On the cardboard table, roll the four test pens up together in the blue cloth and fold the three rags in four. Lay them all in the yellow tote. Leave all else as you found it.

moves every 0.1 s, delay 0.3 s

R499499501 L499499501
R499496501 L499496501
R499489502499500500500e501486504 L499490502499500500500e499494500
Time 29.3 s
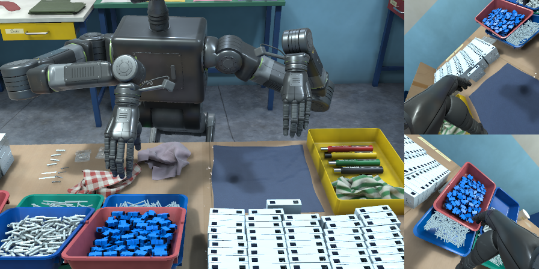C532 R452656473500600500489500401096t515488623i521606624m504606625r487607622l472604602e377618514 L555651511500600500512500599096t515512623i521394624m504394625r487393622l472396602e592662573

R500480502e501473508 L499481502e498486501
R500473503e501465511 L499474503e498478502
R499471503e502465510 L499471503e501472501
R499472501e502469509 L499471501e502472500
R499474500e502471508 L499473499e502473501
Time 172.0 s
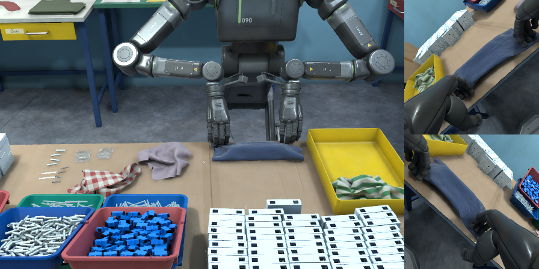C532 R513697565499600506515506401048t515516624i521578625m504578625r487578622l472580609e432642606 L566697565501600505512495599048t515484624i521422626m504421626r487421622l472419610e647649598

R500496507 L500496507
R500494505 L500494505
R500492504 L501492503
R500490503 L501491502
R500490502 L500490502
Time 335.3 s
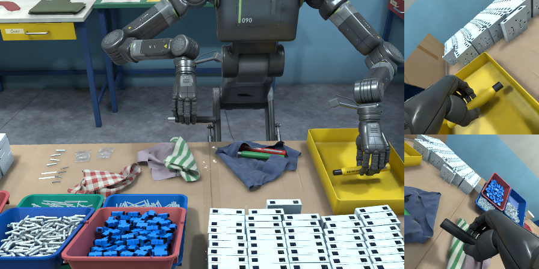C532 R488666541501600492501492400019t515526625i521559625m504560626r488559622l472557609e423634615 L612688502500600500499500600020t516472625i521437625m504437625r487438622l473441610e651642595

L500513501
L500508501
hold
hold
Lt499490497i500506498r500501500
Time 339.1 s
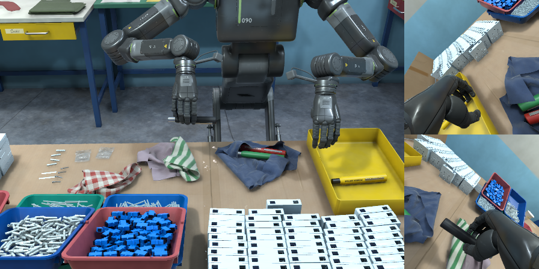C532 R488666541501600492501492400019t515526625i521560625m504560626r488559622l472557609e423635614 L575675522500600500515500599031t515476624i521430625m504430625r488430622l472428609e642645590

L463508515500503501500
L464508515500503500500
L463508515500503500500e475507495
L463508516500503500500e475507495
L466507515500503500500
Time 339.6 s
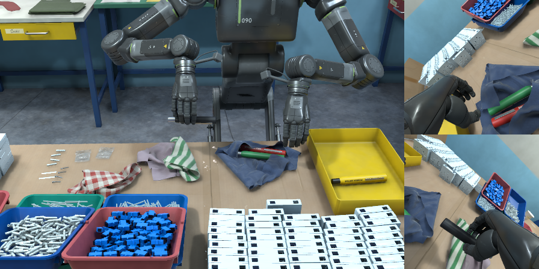C532 R488666541501600492501492400019t515526625i521560625m504560626r488559622l472557609e423635614 L558679530499600500520500598031t515476624i521430625m504430625r488430622l472428609e630651588

L479505510
L493501504
hold
hold
hold
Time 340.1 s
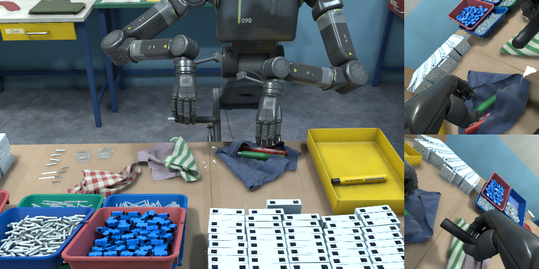C532 R487666541501600492501492400019t515526625i521560625m504560626r488559622l472557609e423635614 L542683536500600500525500597031t515476624i521430625m504430625r488430622l472428609e621654587

L499506499500499500500t500499500i500501500r500502500l500502500
L497513498499497500500t500494499i500503499m500501500
L496517498499496500500t500499500i500501500m500499500
L497516499500496500500t500494499i500503500m500501500
L498514500t500502501i500500501
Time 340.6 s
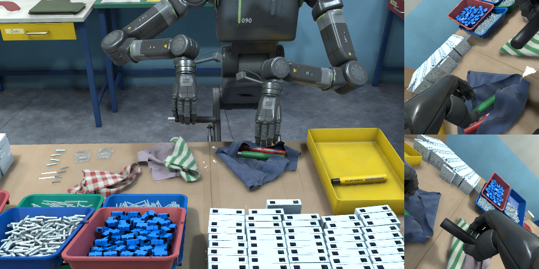C532 R488666541501600492501492400019t515526625i521560625m504560626r488559622l472557609e423635614 L542685536500600500523500597029t515474624i521432625m504430625r488431622l472429609e620655587

L500512500t500497500i500501500
L501510500t500503500i500499500m500501500
Rt502515496i499491497r500498499 L501510500t500502500
L501510500
L501509500
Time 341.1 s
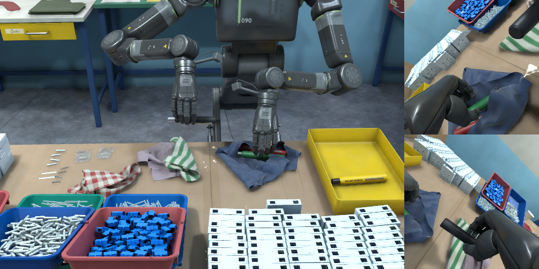C532 R488666541501600492501492400019t515526625i521560625m504560626r488559622l472557609e423635614 L541693535500600500519500598025t515472624i521433625m504431625r488432622l472430609e618657590

L501505501
Lt500501500
hold
hold
Lt500497500i500504500m500503500r500505500l500504500
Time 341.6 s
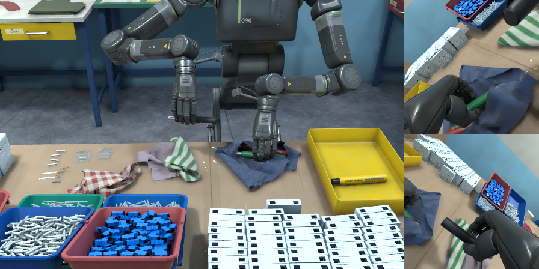C532 R488666541501600492501492400019t516527625i521560625m504560626r488559621l472557609e423635614 L541696535500600500519500598027t515474624i521432625m504432625r488432622l472430609e618658591

Rt500515496m501498499r500499500 Lt500496500i500505500m500504500r500506500l500505500
Lt500496500i500505500m500504500r500506500l500505500
Lt500496500i500505500m500504500r500506500l500505500
Lt500501500i500501500m500504500r500506500l500505500
Lm500504501r500501499l500504500
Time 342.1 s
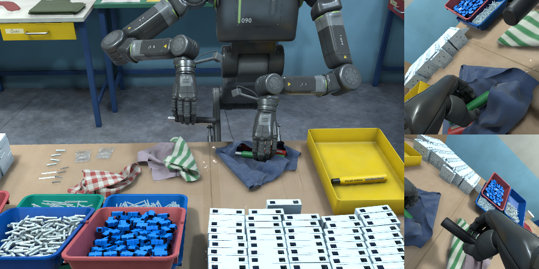C532 R488666541501600492501492400019t516527625i521560625m504560626r488559622l472557609e423635614 L541696536500600500519500598022t515472624i521436625m504435625r488437622l472434609e618658591

Li500499500m500504501l500505500
Lt500498500i500501500m501500500r500501499l500503500
Lt500492499i500505499m500501499r499500500
L501500501t501486497i500508498m500503498l501501500
Lt501483495i500509497m500505498r500501500
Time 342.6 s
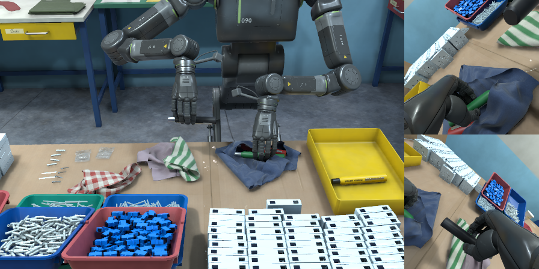C532 R488666541501600492501492400019t516527625i521560625m504560626r488559622l472557609e423635614 L541696536500600500519500598021t515473625i521437626m504439626r488440621l472441609e618658591

Ll500501500
L501500501
L501500502
hold
Rt499514496m500498500r500497499
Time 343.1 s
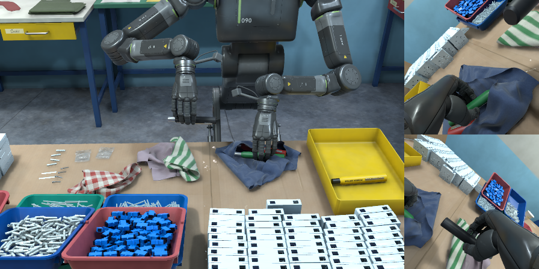C532 R488666541501600492501492400019t516527625i521560625m504560626r488559622l472557609e423635614 L541696536500600500519500598017t516470624i521438625m504439626r487440622l472443609e618658591

hold
hold
hold
hold
L502494500
L503489500500499500500
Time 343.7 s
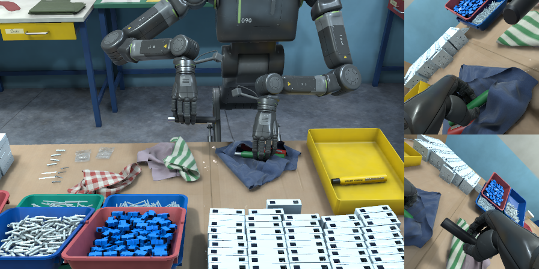C532 R488666541501600492501492400019t515527625i521560625m504560626r487559622l472557609e423635614 L541696536500600500519500598017t516470624i521438625m504439626r487440622l472443609e618658591

L504485500e504495495
L504484500
L505484499
L506484499
L511482499500499501500
L516481499500498500500
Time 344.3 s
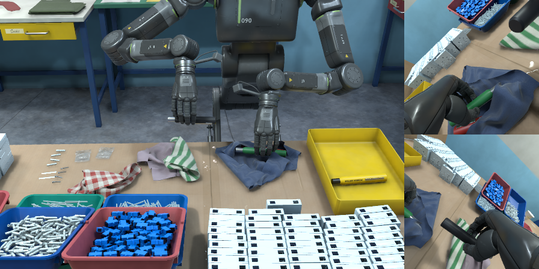C532 R488666541501600492501492400019t515527625i521560625m504560626r487559622l472557609e423635614 L543690536500600500519500598017t516470624i521438625m504439626r487440622l472443609e620656589

L520479499500498500500
L520479499500498500500
L521479498500498500500
L520481499500498500500
L514487499
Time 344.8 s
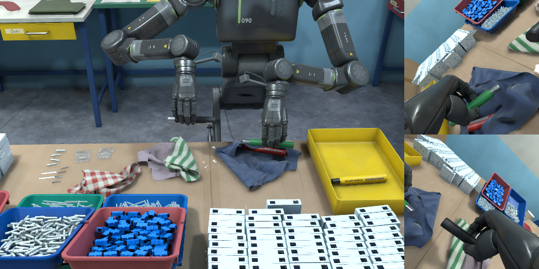C532 R488666541501600492501492400019t515527625i521560625m504560626r487559622l472557609e423635614 L550681535500600500516500599017t516470624i521438625m504439626r487440622l472443609e625654588

hold
L501498500
hold
hold
L517499498500499500500e514495503
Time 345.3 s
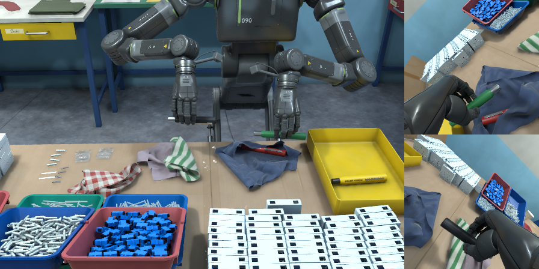C532 R488666541501600492501492400019t515527625i521560625m504560626r487559622l472557609e423635614 L556676534500600500514500599017t516470624i521438625m504439626r487440622l472443609e628652588

L533498495500498500500e526492508
L541497493500497500500e531492511
L541498494500497500500e529492512
L540498494
L539497493500498500500
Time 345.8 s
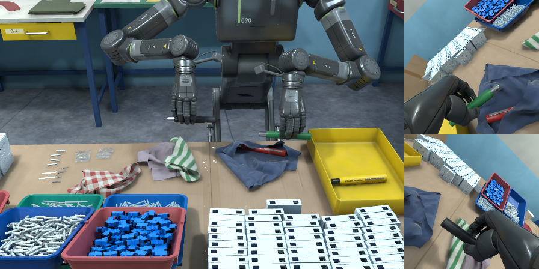C532 R488666541501600492501492400019t515527625i521560625m504560626r487559622l472557609e423634614 L564675533500600500512500599017t516470624i521438625m504439626r487440622l472443609e637649590

L540498494500497500500
L539498494500497500500
L538500493500497500500
L537502491500497500500
L534507491500497500500
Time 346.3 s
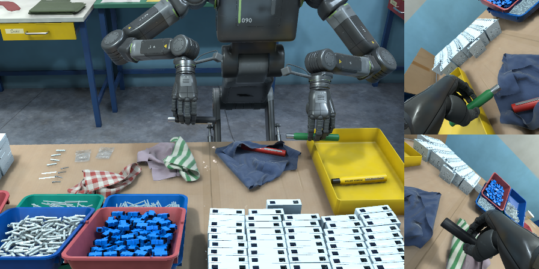C532 R488666541501600492501492400019t515527625i521560625m504560626r487559622l472557609e423634615 L584675529500600500507500600017t516470624i521438625m504439626r487440622l472443609e650645597

L532510489500497499500
L529512489500497499500
L528512489499497500500
L523512491499497500500e508495507
L517512493500498500500
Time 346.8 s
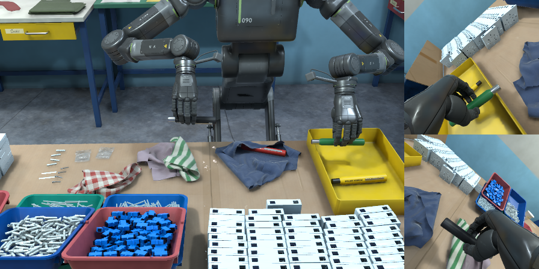C532 R488666541501600492501492400019t515527625i521560625m504560626r487559622l472557609e423634615 L603678523500600500502500600017t516470624i521438625m504439626r487440622l472443609e658642603

L509513496500499500500
L503514499
L500514501
L500514501
L500514501
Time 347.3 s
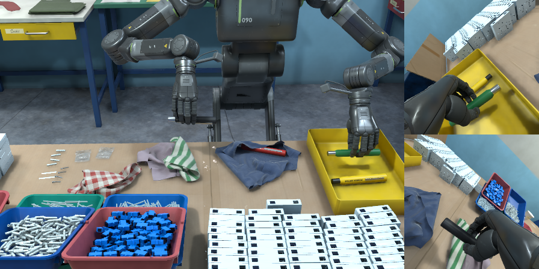C532 R488666541501600492501492400019t515527625i521560625m504560626r487559622l472557609e423634615 L610686520500600500499500600017t516470624i521438625m504439626r487440622l472443609e660641605

L500513500
L500513501
L500513501
L499508501
L500502500
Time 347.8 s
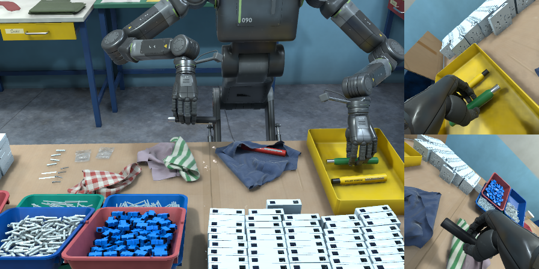C532 R488666541501600492501492400019t515527625i521560625m504560626r487559622l472557609e423634615 L610692520500600500499500600017t516470624i521438625m504439626r487440622l472443609e658644607

L500500500
hold
hold
Lt500492498i500505499m500503499
Lt500499500i500501500m500501500r500500501
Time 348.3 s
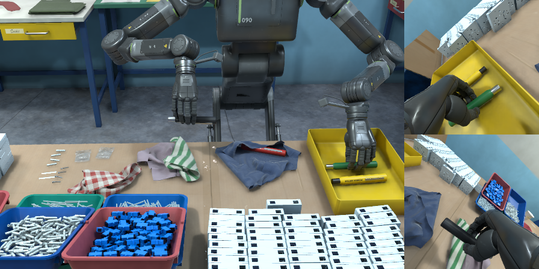C532 R488666541501600492501492400019t515527625i521560625m504560626r487559622l472557609e423634615 L610695520500600500499500600020t516472625i521438626m504438626r487440622l472443609e658645607

Lt500501500i500499500m500499500r500499500l500499500
Rm500497498 Lt500501500i500498500m500498500r500498500l500498500
Lt500502500i500498500m500497500r500497499l500497500
Lt500502500i500497500m500497500r500496500l500496500
Lt500506500i500493500m500493500r500490500l499489500
Lt500504500i500494500r500492500l500490500
Lt500502500l500490500
Ll501495500
hold
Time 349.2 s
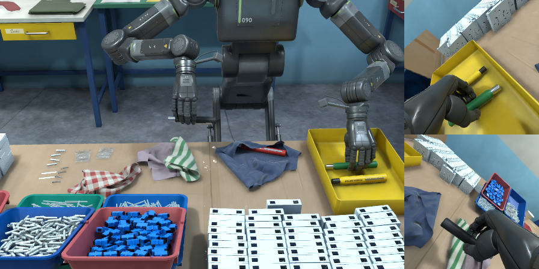C532 R488666541501600492501492400019t515526625i521560625m504560625r487559622l472557609e423634615 L610696520500600500499500600032t516477625i521431626m504431626r487431622l471432609e658645607

hold
Lt499500500
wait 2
L500487500t500498500i500502500m500502500r500501500l500501500
L500476500
L500469500
L499470501l500501500
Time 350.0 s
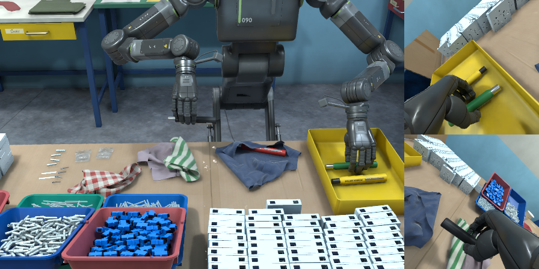C532 R488666541501600492501492400019t515526625i521560625m504560625r487559622l472557609e423634615 L610695520500600500499500600033t515477625i521429626m504430626r487429621l472427609e658644607

Rm500498500 L495472503
L488475505500502500500
L476482508501504500500
L467487510500505500500
L462491513500506500500e489504488
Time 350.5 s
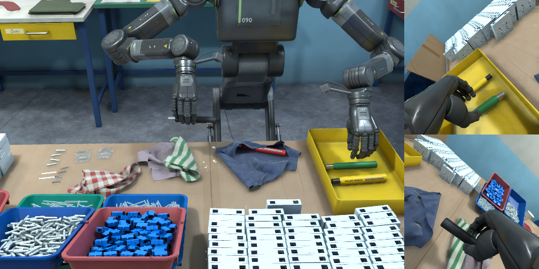C532 R488666541501600492501492400019t515527625i521560625m504560626r487559622l472557609e423634615 L609681520500600500499500600029t515475625i521431626m504431626r487430621l472429609e660641604

L461491514500507500500
L462491513500507500500
L462493513500506500500
L462499513500506501500
L463506513500506501500
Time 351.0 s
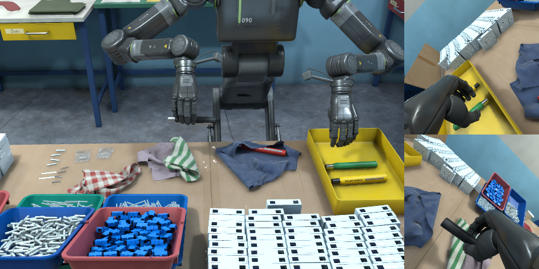C532 R488666541501600492501492400019t515527625i521560625m504560626r487559622l472557609e423634615 L591675526500600500509500600029t515475625i521431626m504431626r487430621l472429609e653643598

L463512514501506500500
L464514513500506500500
L464515513500506500500
L464515513500505500500
L464515514500505500500
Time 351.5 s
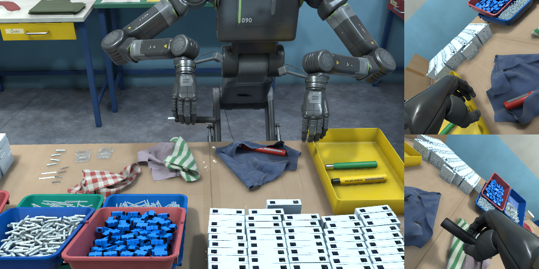C532 R488666541501600492501492400019t515527625i521560625m504560626r487559622l472557609e423634615 L572677533500600500520500598029t515475625i521431626m504431626r487430621l472429609e643649594

L466514513500505500500e480509496
L479508508500504501500
hold
hold
hold
